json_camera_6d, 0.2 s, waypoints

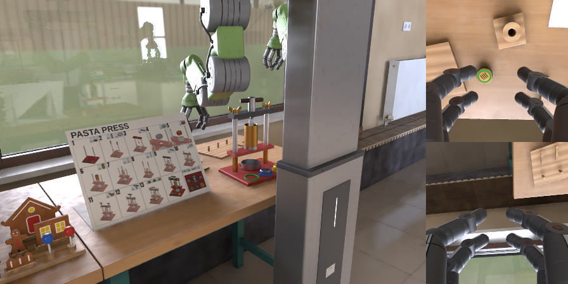R 304 -385 1724, -11 88 47, -83 18 -52, 22, tips 18 -19 146, 18 19 147, -18 19 147, -18 -19 147. L -79 -62 1428, 2 96 28, -79 19 -59, 48, tips 18 32 147, 18 -32 146, -18 -33 146, -18 32 147. Base. Camera 509, -2 -96 -28
{"right": {"position": [0.304, -0.385, 1.724], "rotation": [0.541, 0.450, -0.710, -0.834, 0.177, -0.523], "gripper": 0.022, "thumb": [0.018, -0.019, 0.146], "index": [0.018, 0.019, 0.147], "middle": [-0.018, 0.019, 0.147], "ring": [-0.018, -0.019, 0.147]}, "left": {"position": [-0.079, -0.062, 1.428], "rotation": [0.618, 0.213, -0.757, -0.786, 0.189, -0.589], "gripper": 0.048, "thumb": [0.018, 0.032, 0.147], "index": [0.018, -0.032, 0.146], "middle": [-0.018, -0.033, 0.146], "ring": [-0.018, 0.032, 0.147]}, "base": [0.000, 0.000, 0.000]}

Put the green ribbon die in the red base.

{"right": {"position": [0.304, -0.386, 1.724], "rotation": [0.554, 0.448, -0.702, -0.825, 0.179, -0.536], "gripper": 0.023, "thumb": [0.019, -0.019, 0.146], "index": [0.018, 0.019, 0.147], "middle": [-0.018, 0.019, 0.147], "ring": [-0.018, -0.020, 0.146]}, "left": {"position": [-0.089, -0.054, 1.472], "rotation": [0.620, 0.217, -0.754, -0.785, 0.197, -0.588], "gripper": 0.049, "thumb": [0.018, 0.032, 0.147], "index": [0.018, -0.032, 0.146], "middle": [-0.018, -0.033, 0.146], "ring": [-0.018, 0.032, 0.146]}, "base": [0.000, 0.000, 0.000]}
